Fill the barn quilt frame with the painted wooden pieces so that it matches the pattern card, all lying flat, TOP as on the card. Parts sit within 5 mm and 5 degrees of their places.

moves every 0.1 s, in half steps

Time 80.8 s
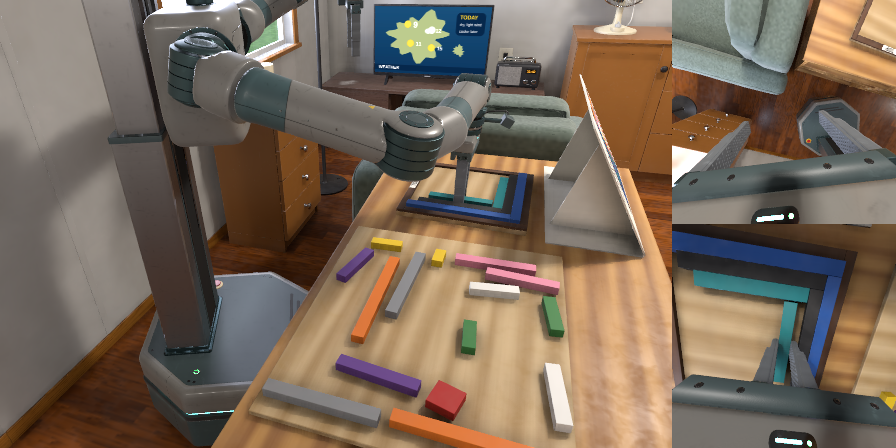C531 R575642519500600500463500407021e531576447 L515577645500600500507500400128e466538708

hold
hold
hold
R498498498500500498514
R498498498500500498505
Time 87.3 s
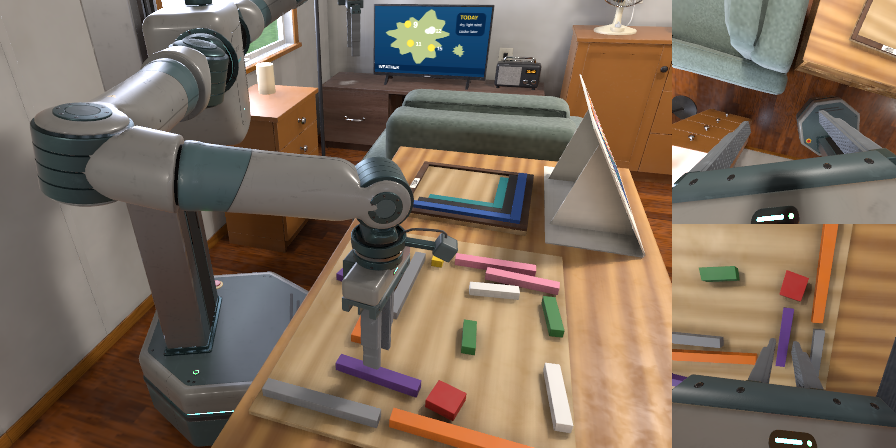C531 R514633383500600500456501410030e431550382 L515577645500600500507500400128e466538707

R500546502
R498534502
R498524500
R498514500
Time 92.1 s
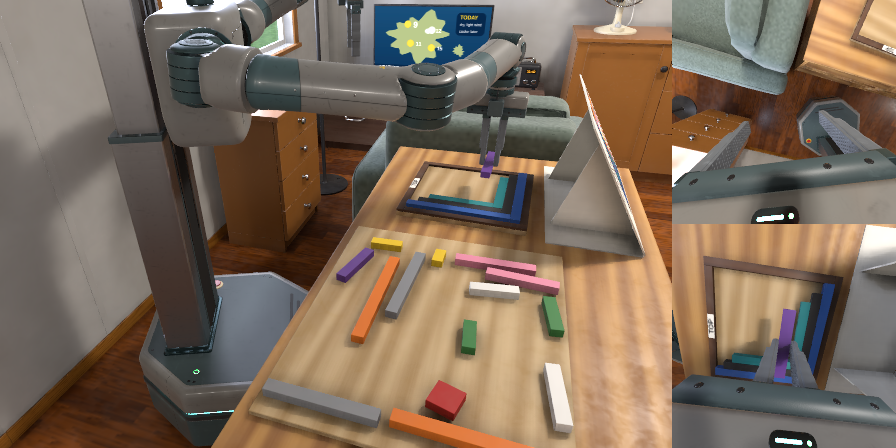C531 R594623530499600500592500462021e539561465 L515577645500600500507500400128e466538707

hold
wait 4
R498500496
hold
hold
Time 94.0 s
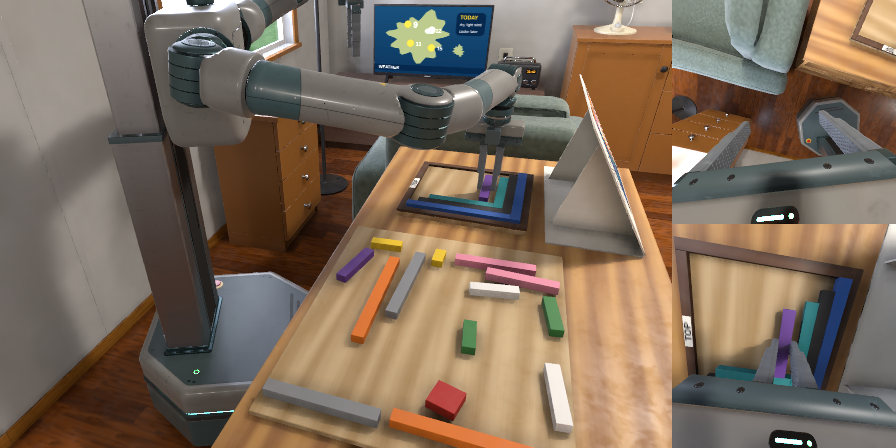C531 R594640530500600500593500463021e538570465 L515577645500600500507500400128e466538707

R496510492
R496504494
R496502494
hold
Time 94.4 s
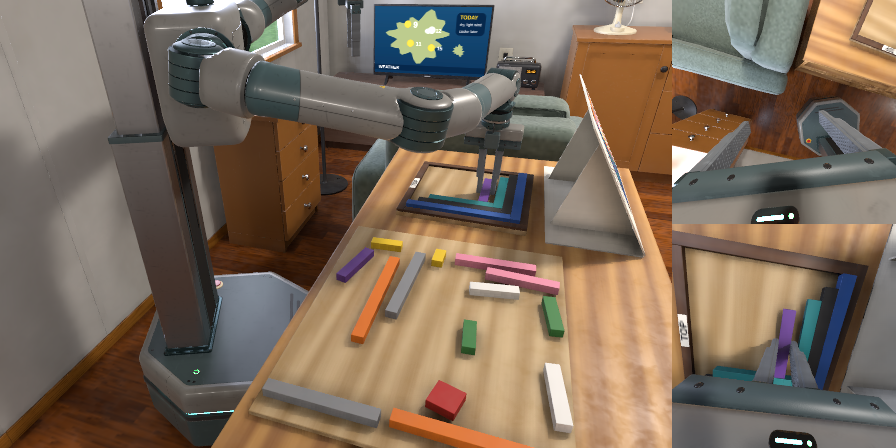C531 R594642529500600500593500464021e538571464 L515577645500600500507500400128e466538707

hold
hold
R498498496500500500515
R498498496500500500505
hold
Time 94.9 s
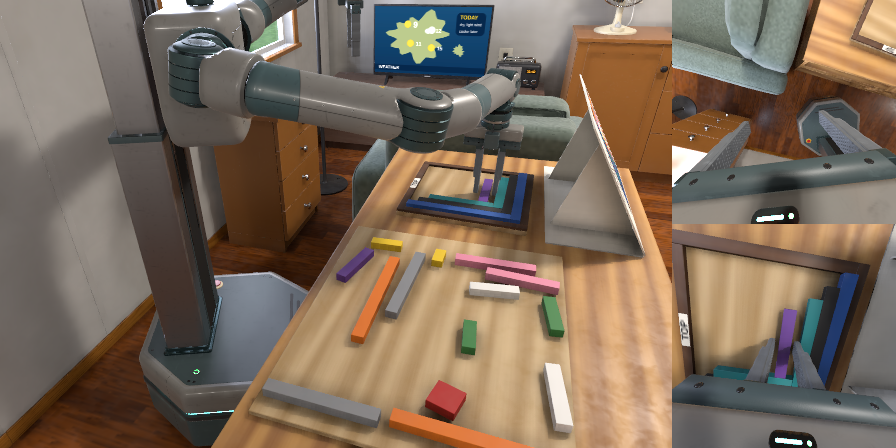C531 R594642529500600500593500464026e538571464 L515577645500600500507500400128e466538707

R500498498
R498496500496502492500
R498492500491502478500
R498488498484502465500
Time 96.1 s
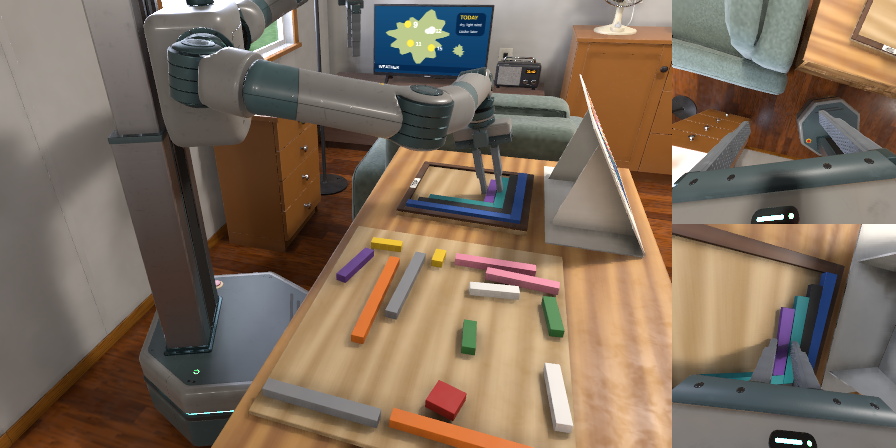C531 R598640527525596490589473464026e537569460 L515577645500600500507500400128e466538707

R492498500
R490488501500500502500
R492468500502500506500
R477450487505502510500
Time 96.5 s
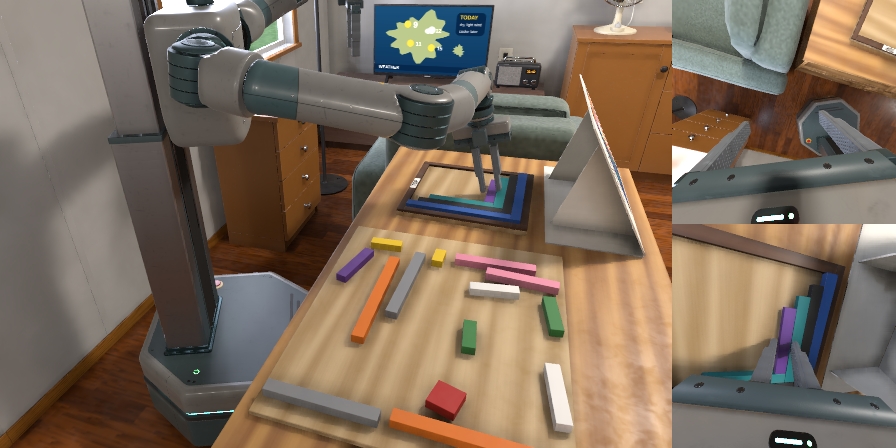C531 R597639527523597490590475464026e537568460 L515577645500600500507500400128e466538707

R448444461507504514500
R417452436509506514504
R400464421509508514500e461480396
R392476415507508514500e455486396
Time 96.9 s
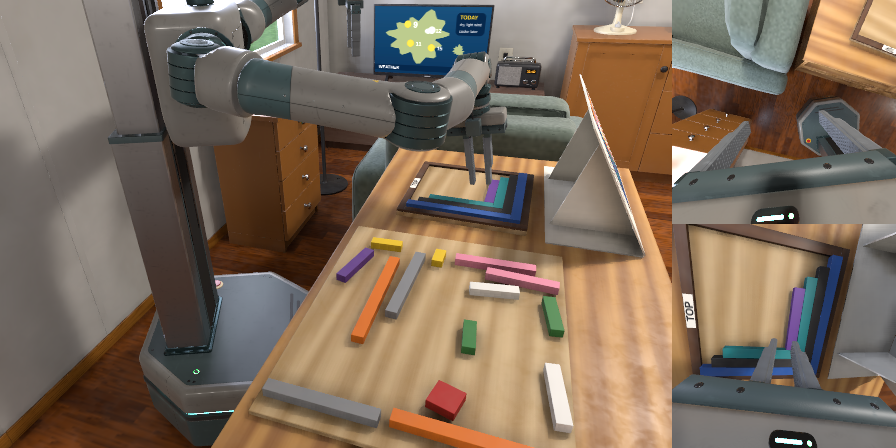C531 R585630518516598494590482460026e534564448 L515577645500600500507500400128e466538707

R391484413507508516500
R389492414507506516500
R389496414507506516500
R389498414505508516500
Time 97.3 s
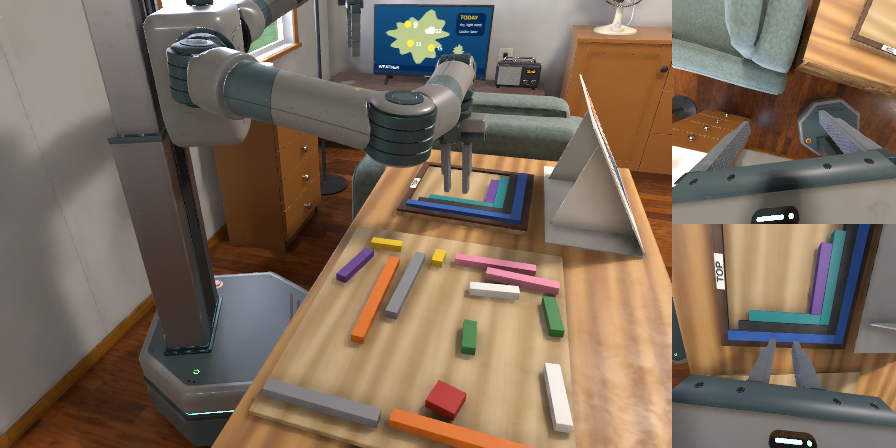C531 R567628504509600497589491456030e524563429 L515577645500600500507500400128e465538708

R387500412505508518500
R389500412505508516500
R391500411503506510500
R393500413500506504500
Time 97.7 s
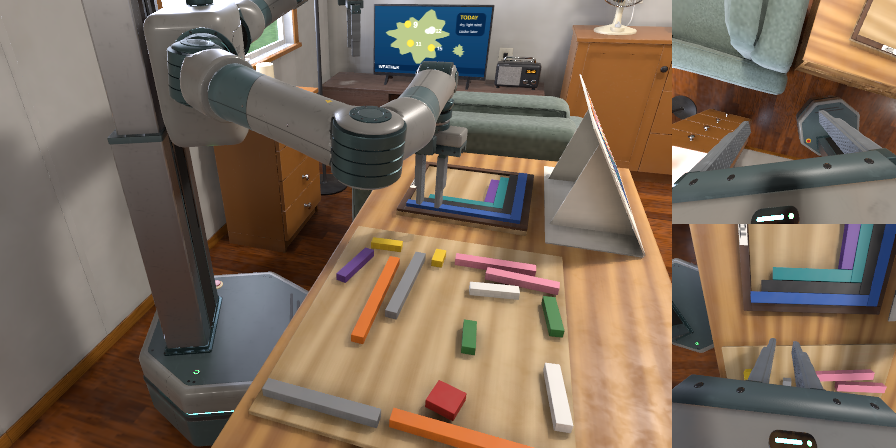C531 R551628490501600500588499452030e510563413 L515577645500600500507500400128e466538707

R391500413500506502500
R393500413500508502500
R393500411500508502500
R395502413500508502500e380482432
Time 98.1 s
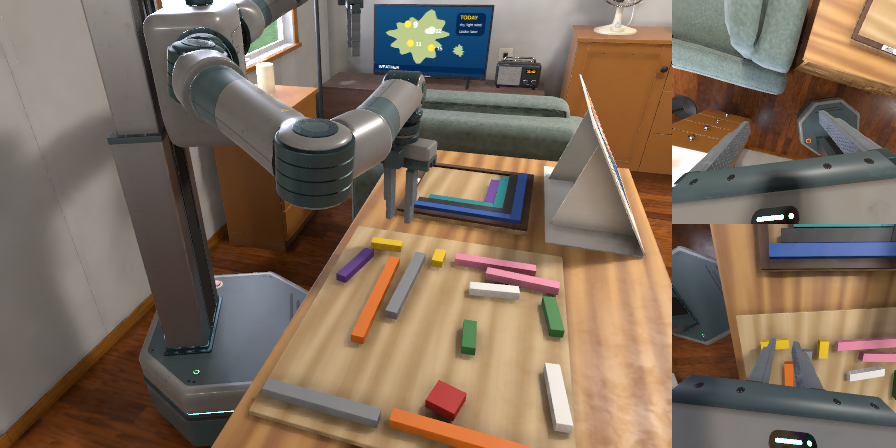C531 R531628473501600500586499448030e491562398 L515577645500600500507500400128e466538707

R400504417500506502500e379478440
R408506425500506502500
R421506434500506502500
R437506449500506502500
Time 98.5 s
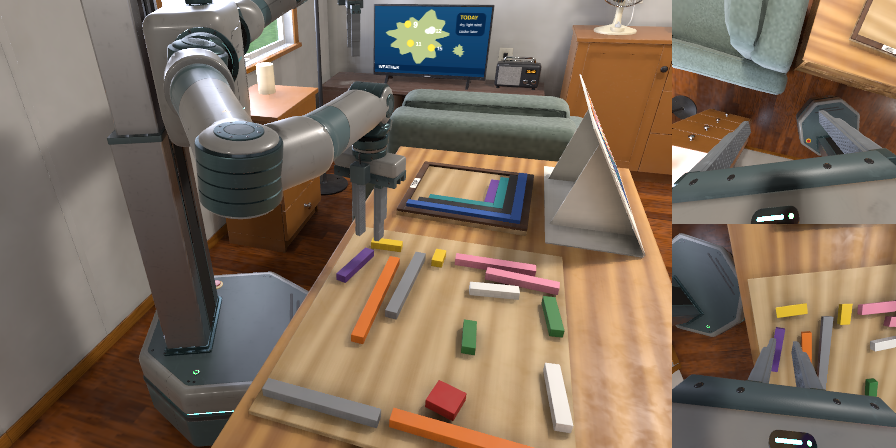C531 R515629459500600500583500445030e469558387 L515577645500600500507500400128e466538707

R454504464
R473502479
R486500491500502500500
R494500496
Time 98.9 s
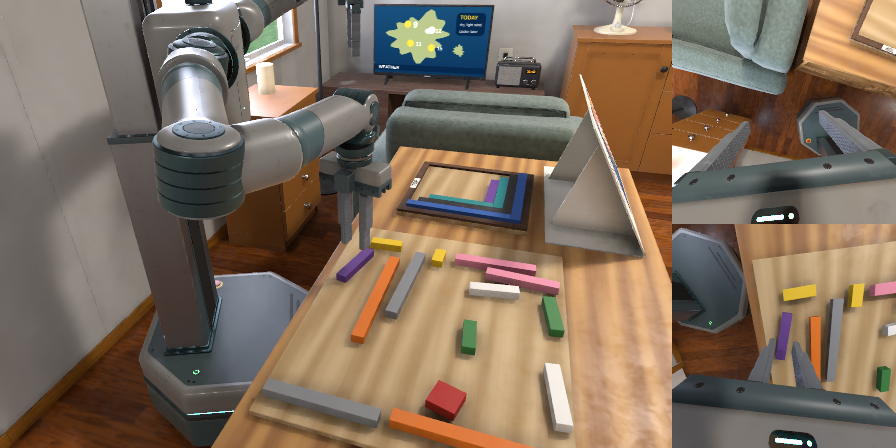C531 R509630455500600500583500444030e461557385 L515577645500600500507500400128e466538707

hold
hold
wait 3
R500498502
hold
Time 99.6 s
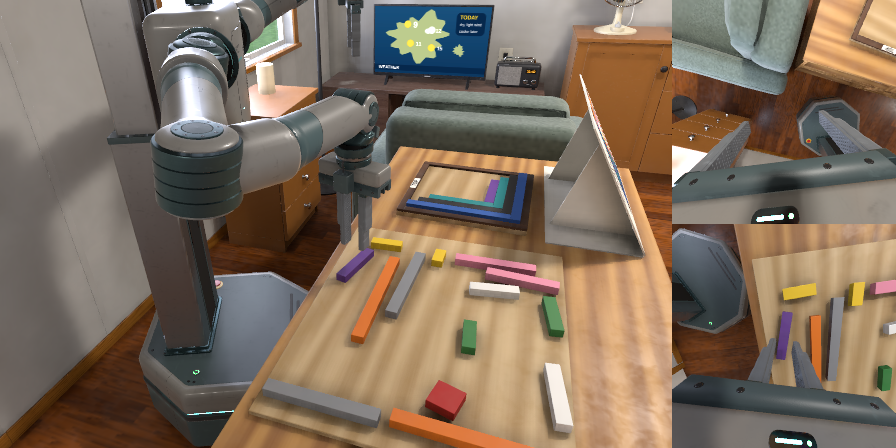C531 R509630454500600500582500443030e460557385 L515577645500600500507500400128e466538707

hold
hold
R498526500
R498550500
R496560500
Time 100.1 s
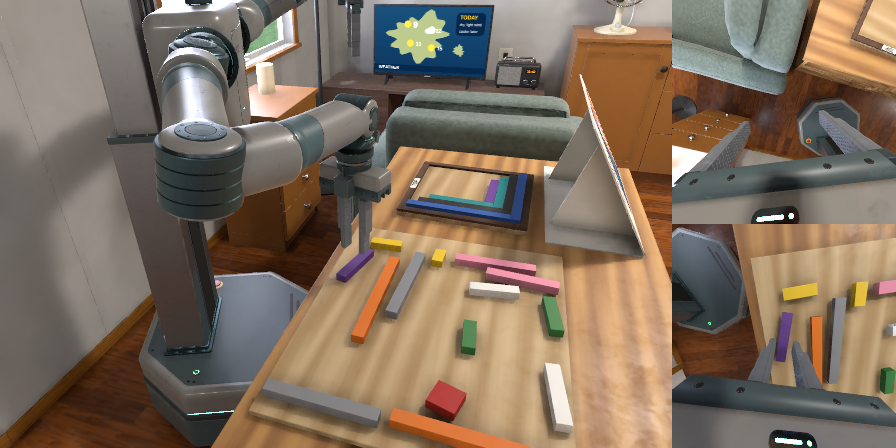C531 R509634455500600500582500443030e461558385 L515577645500600500507500400128e466538707

R498548500
R498536500
R498526500
hold
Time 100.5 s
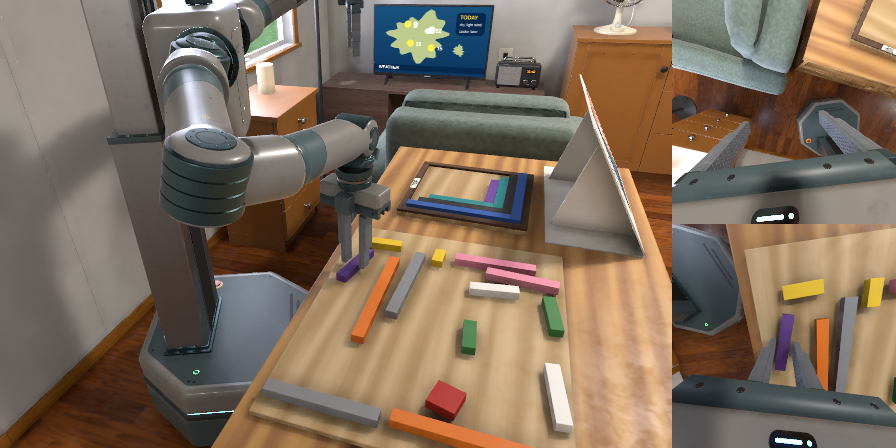C531 R509642455500600500582500443030e462560385 L515577645500600500507500400128e466538707

R498506500
hold
R498500500498500500488
R498498500
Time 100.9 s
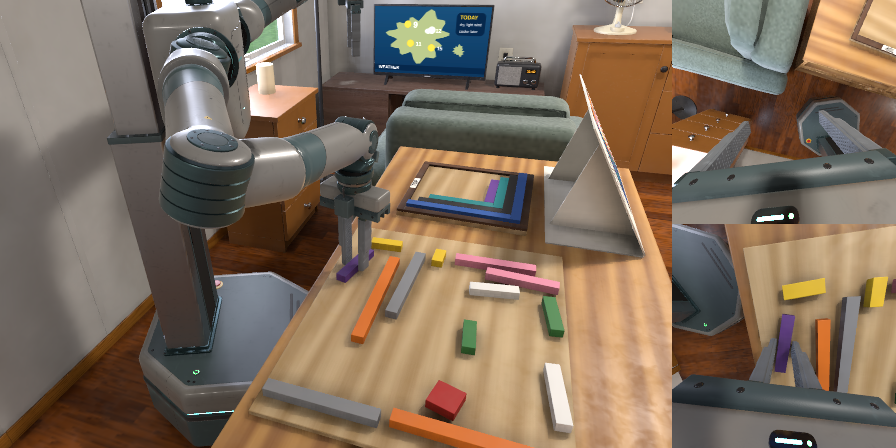C531 R509643455500600500582500443021e462560385 L515577645500600500507500400128e466538707

hold
hold
hold
hold
R500462502
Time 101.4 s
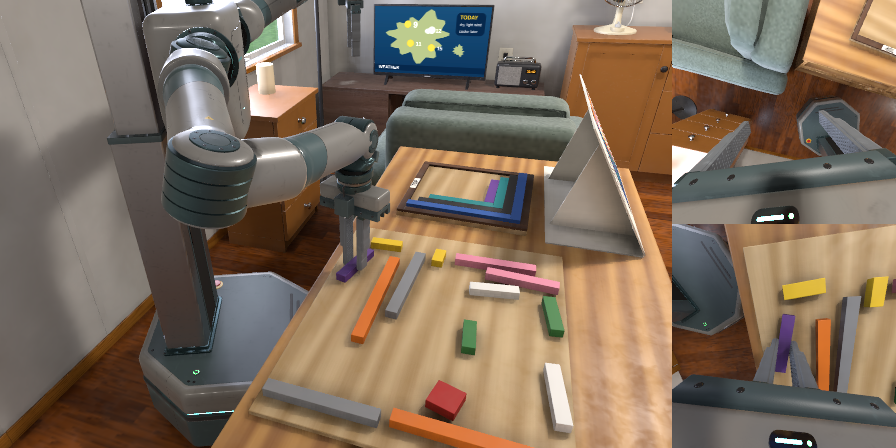C531 R509643455500600499582500443021e462560385 L515577645500600500507500400128e466538707

R502426504502502500500
R517402519502514500500
R534406538500530500500
R557424561500540500500e602496531
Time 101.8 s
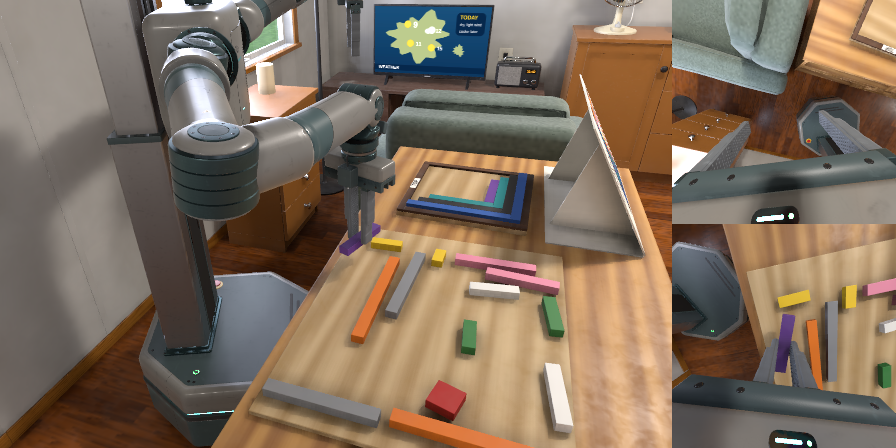C531 R512627459500600500576500435021e465558386 L515577645500600500507500400128e466538707

R574444576500546500500
R587464588500548500500
R589476596500548500500
R593488599500548500500
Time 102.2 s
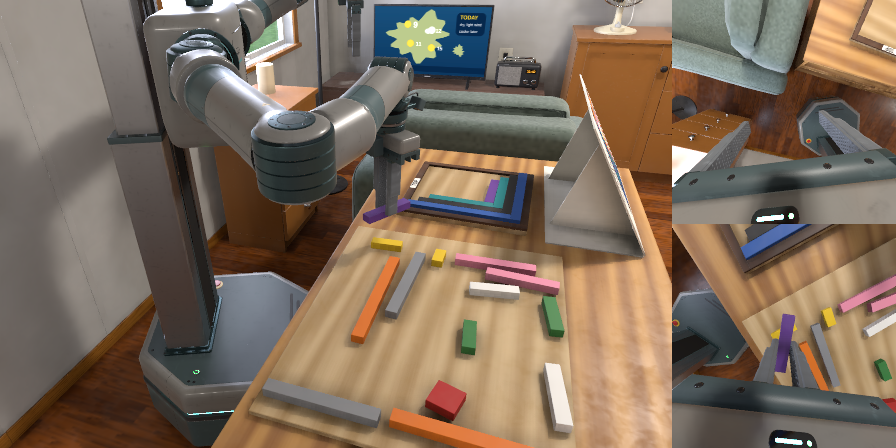C531 R525621472500600500557500418021e488558396 L515577645500600500507500400128e466538707

R593494599500548498500
R593498597500548498500
R593498597500546498500
R593498597500546498500
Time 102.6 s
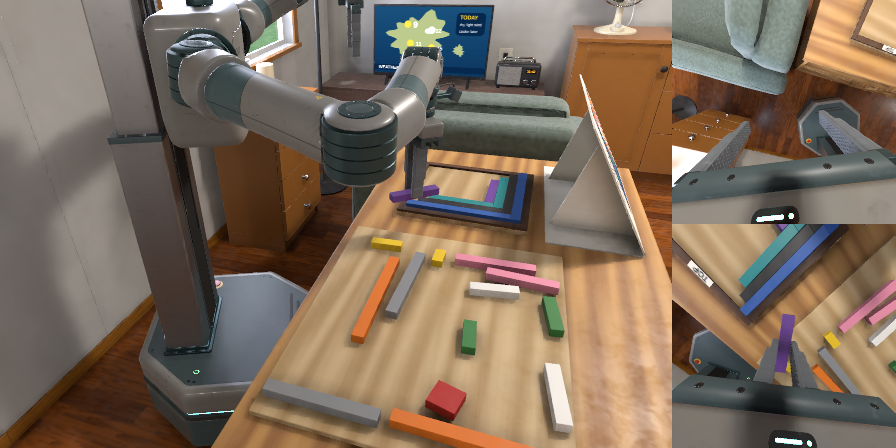C531 R544621491499600500528500404021e509560411 L515577645500600500507500400128e466538707

R593500597500546498500e591500599
R595500597500548498500
R595502597500548498500
R591502593502548496500
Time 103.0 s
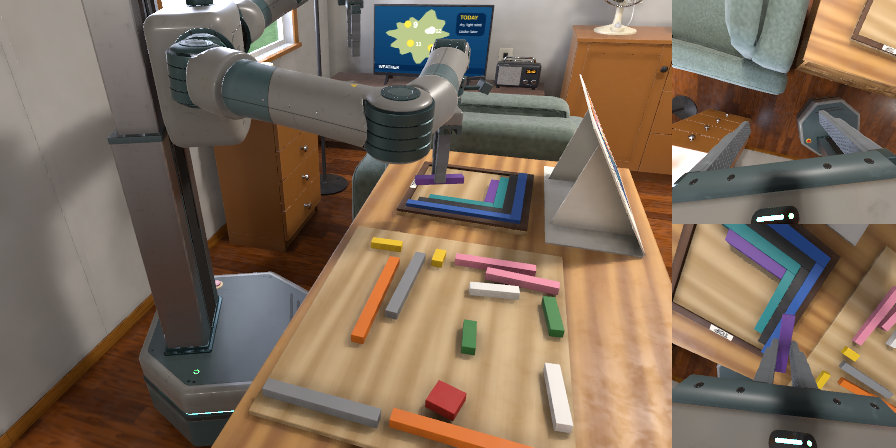C531 R558621506499600499503499400021e524560429 L515577645500600500507500400128e466538707

R585506590502548496500
R576506578500548496500
R563506565500546498500
R546506546500536498500
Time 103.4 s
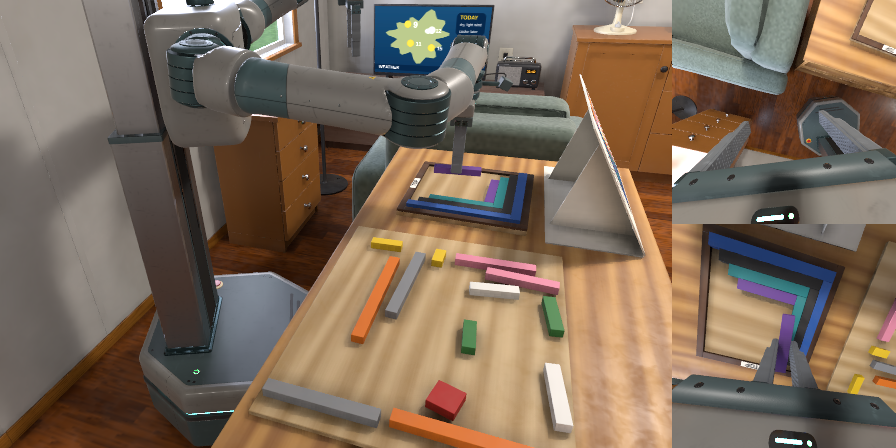C531 R573622522499600499471499404021e533561446 L515577645500600500507500400128e466538707

R532504528502526498500
R517502513
hold
R500498500500502498500
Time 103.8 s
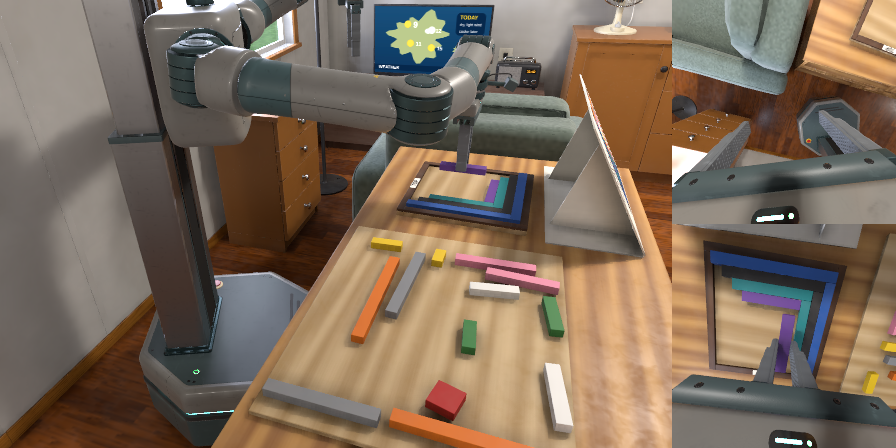C531 R576623525500600500463500407021e535562451 L515577645500600500507500400128e466538707

hold
hold
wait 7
R498498496
hold
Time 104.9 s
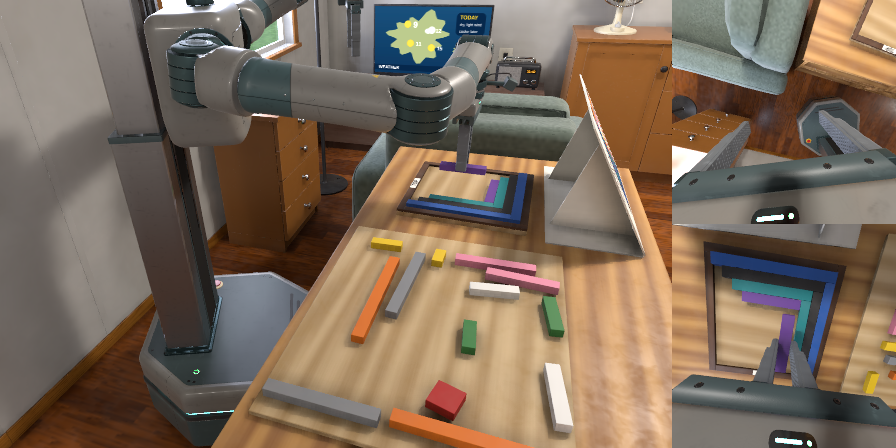C531 R576623525500600500463500407021e535562451 L515577645500600500507500400128e466538707

hold
hold
R500536496
R502570494
R500592492
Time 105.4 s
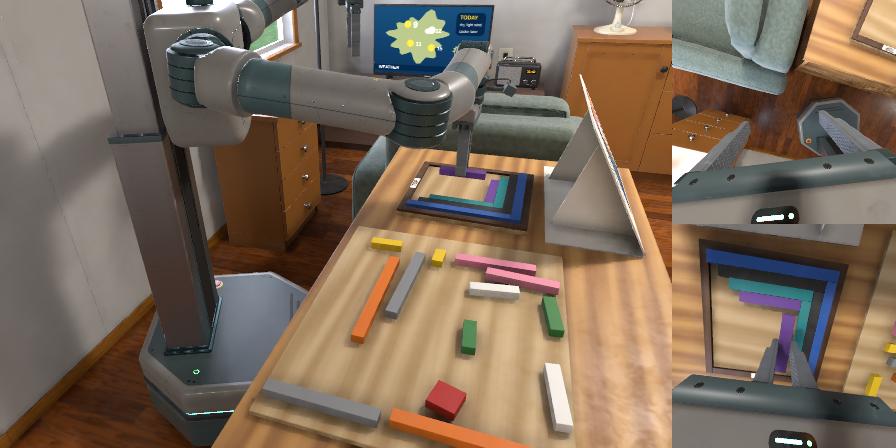C531 R576628525500600500463500407021e535564451 L515577645500600500507500400128e466538707

R500584494502500500500
R500560496
R500540498
R502520498
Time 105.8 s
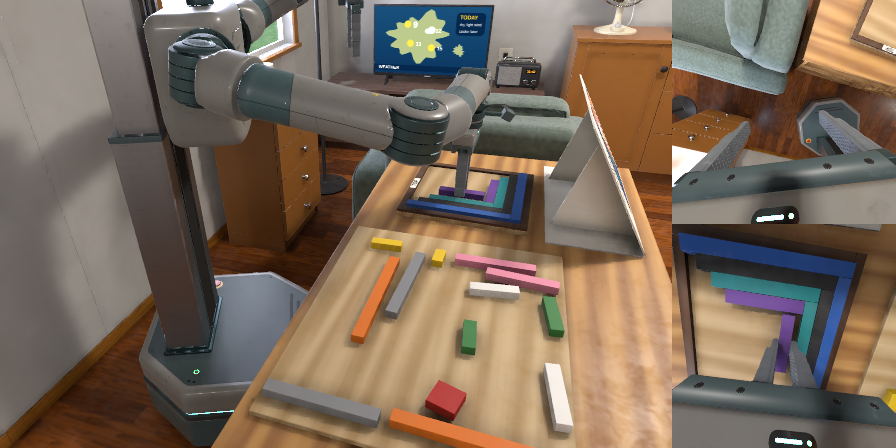C531 R577640524500600500463500407021e534571450 L515577645500600500507500400128e466538707

R504512496
hold
R504500496
hold
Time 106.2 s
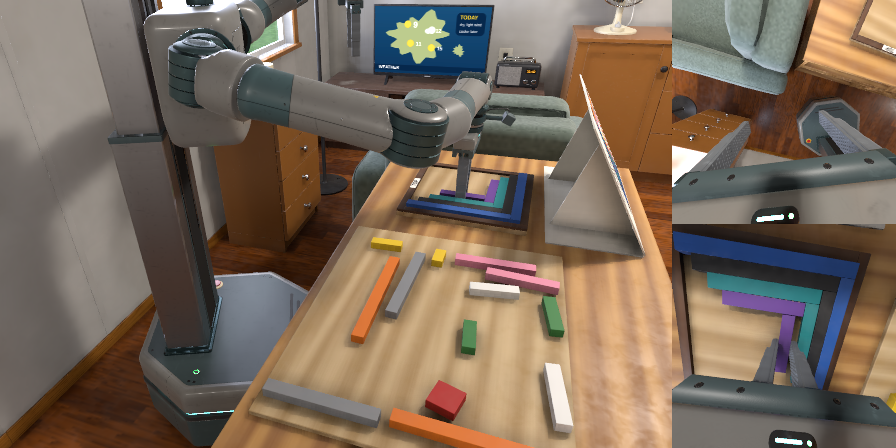C531 R577642524500600500463500407021e534572450 L515577645500600500507500400128e466538707

hold
hold
R500500498500500500505
hold
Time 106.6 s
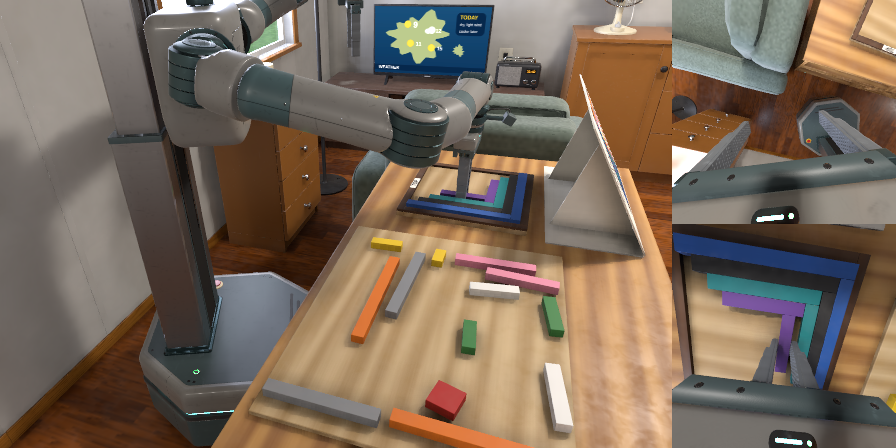C531 R578642524500600500463500407023e534572451 L515577645500600500507500400128e466538707

R498498498498500500500
R498492500484500505500
R500488502471500512500
R500488500461500516500
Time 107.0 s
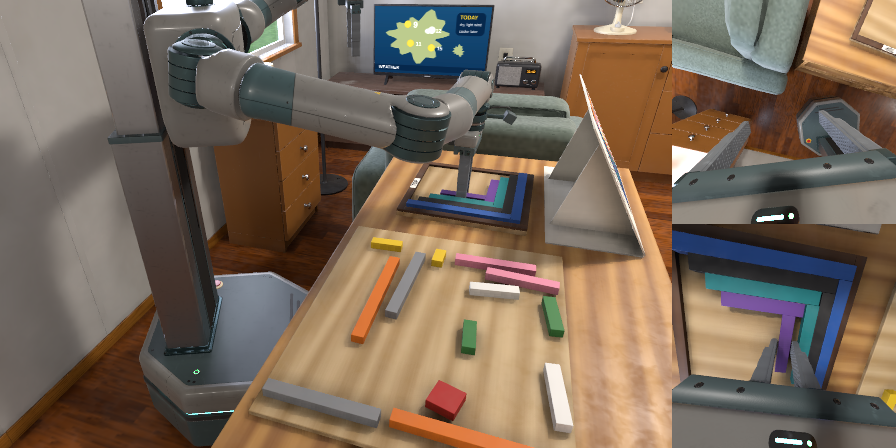C531 R578642524498600496463495407026e536570456 L515577645500600500507500400128e466538707

R498490498461500516500
R493492486472500509500
R489494477
R491496472496500500500
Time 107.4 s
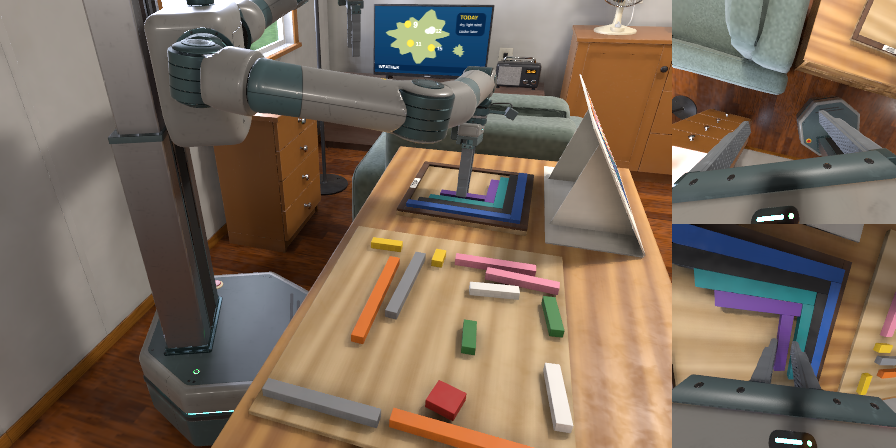C531 R577640523490596475464473411026e539568467 L515577645500600500507500400128e466538707

R491498478
hold
hold
R500498502
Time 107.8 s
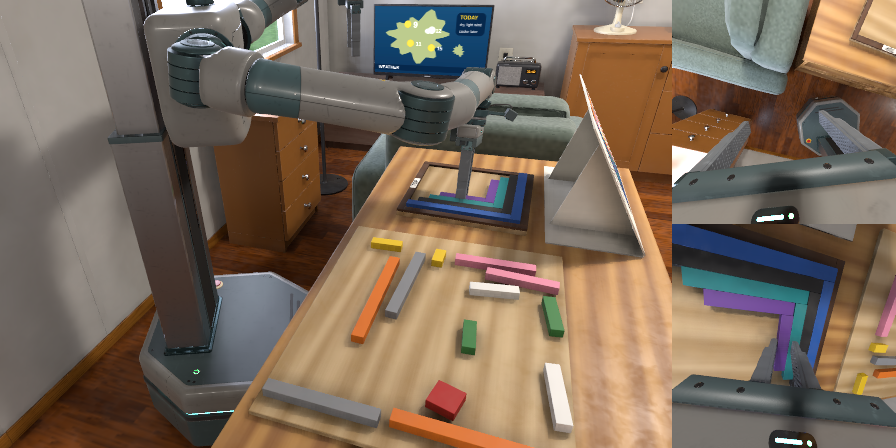C531 R577640520490596475464473411026e539568464 L515577645500600500507500400128e466538707

R502494506
R500478506506496500500
R500460498510488499500
R504448470516476499500
